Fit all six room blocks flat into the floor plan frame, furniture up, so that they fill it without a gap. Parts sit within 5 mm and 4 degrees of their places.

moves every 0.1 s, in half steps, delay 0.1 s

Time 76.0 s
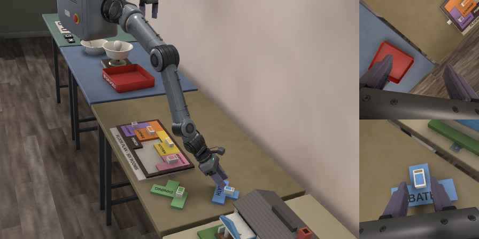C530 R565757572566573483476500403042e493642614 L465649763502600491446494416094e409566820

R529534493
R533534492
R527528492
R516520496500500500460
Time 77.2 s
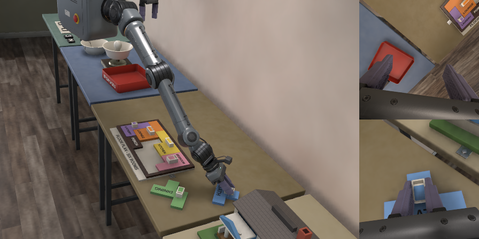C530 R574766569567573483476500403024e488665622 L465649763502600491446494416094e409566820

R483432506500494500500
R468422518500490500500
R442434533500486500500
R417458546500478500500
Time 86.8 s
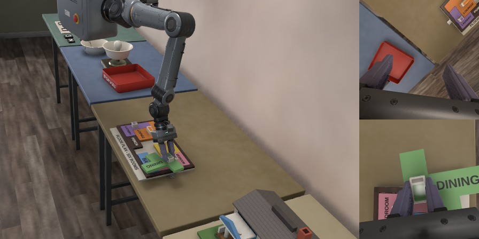C530 R505748594529588463422500438026e505611622 L465649763502600491446494416094e409566820

R468500574500446500500
R466502573500446500500
R466502573502444499500
R466500575502444499500
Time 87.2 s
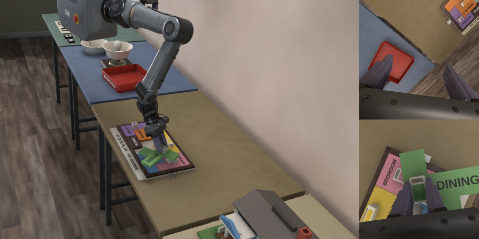C530 R498748610541588478453500412026e503616619 L465649763502600491446494416094e409566820

R466500575500446500500
R466502575499446498500
R465502577501444497500
R463502576502444499500
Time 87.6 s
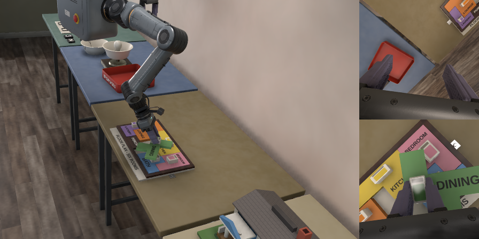C530 R490748627547588496492500400026e498625615 L465649763502600491446494416094e409566820

R465510571500448500500
R466522564500452500500
R473536553500462500500
R482546537500474500500
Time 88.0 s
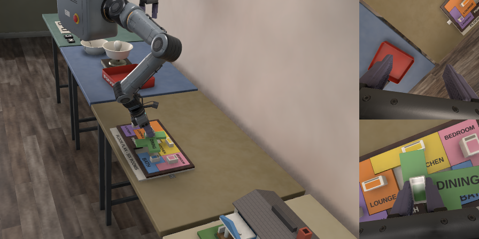C530 R482750643545588515531500405026e493632612 L465649763502600491446494416094e409566820

R491544521501484502500
R496534506
R498518501
hold
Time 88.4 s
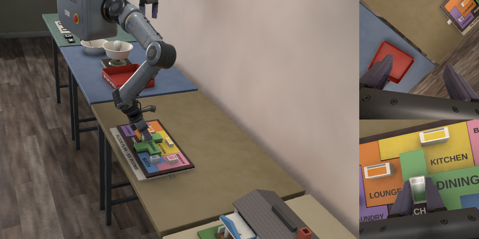C530 R480759648542588521544500410026e489639610 L465649763502600491446494416094e409566820

hold
R502498499
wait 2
R500502500499500498500
R500504500
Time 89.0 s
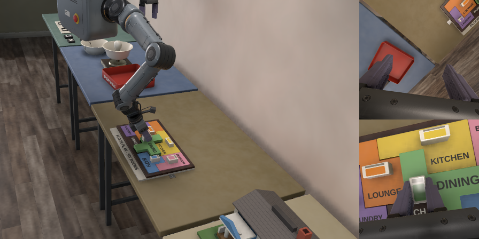C530 R480760648542588521544500410026e489639610 L465649763502600491446494416094e409566820

R500506500
R502506499
R502508499
R500508500
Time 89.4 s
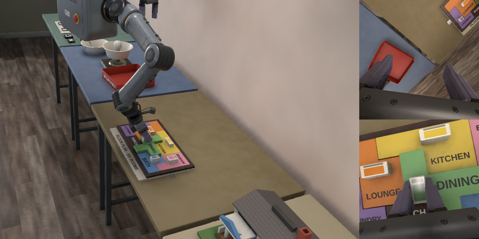C530 R480761648543588521544500410026e488640610 L465649763502600491446494416094e409566820

R500508500
R500508500
R500508500
R500508500
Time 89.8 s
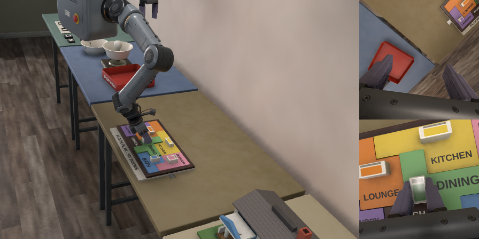C530 R480763648543588521543500410026e487642610 L465649763502600491446494416094e409566820

R500506500
hold
R500500500
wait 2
R500500500500500500521
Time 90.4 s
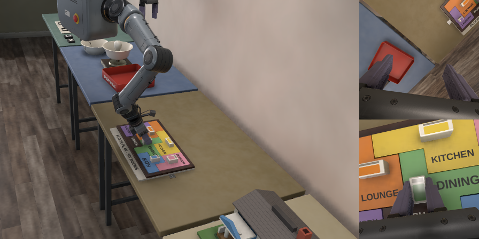C530 R480765648543588521544500410026e486643610 L465649763502600491446494416094e409566820

hold
hold
hold
hold
hold
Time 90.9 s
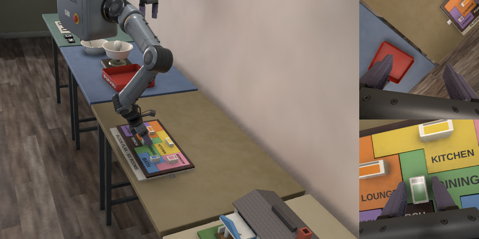C530 R480765648543588520544500410047e486643610 L465649763502600491446494416094e409566820

R500492500
R500480500
R500464500
R500448500
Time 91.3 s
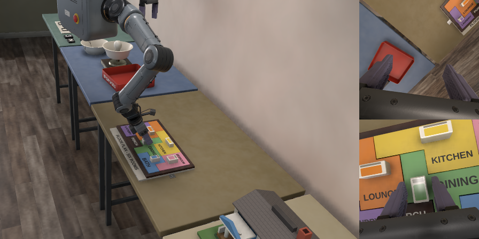C530 R480763648543588521544500410047e487641610 L465649763502600491446494416094e409566820

R502438499
R502434499
R499440498
R500450500
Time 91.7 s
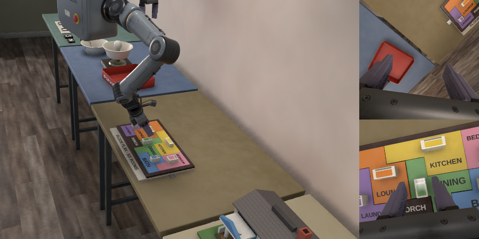C530 R480750648542588520544500410047e493632612 L465649763502600491446494416094e409566820

R500468500
R500488500
R500498500
hold
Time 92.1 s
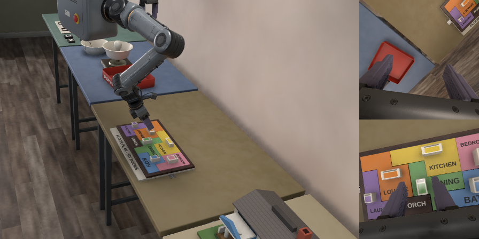C530 R480742648543588520544500410047e496627613 L465649763502600491446494416094e409566820

hold
hold
hold
hold
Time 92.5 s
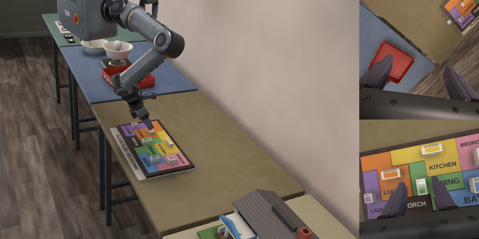C530 R480742648543588521544500410047e496627613 L465649763502600491446494416094e409566820

hold
hold
hold
hold
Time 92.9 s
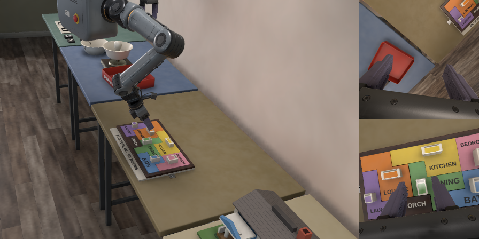C530 R480742648543588521544500410047e496627613 L465649763502600491446494416094e409566820

done
